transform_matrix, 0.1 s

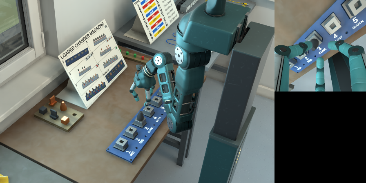R 306 -110 134, -2 0 -100, -96 -28 2, 40, tips 0 -29 153, 24 14 153, -24 14 153. Base. Camera -256 1100 1264, 34 -70 -63, -88 -48 5
matrix: 0.284 -0.959 -0.018 0.306 -0.959 -0.284 0.001 -0.110 -0.006 0.017 -1.000 0.134; gripper: 0.040; thumb: 0.000 -0.029 0.153; index: 0.024 0.014 0.153; middle: -0.024 0.014 0.153
base: 0.000 0.000 0.000

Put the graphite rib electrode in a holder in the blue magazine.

matrix: 0.283 -0.959 -0.018 0.306 -0.959 -0.283 0.001 -0.110 -0.007 0.017 -1.000 0.136
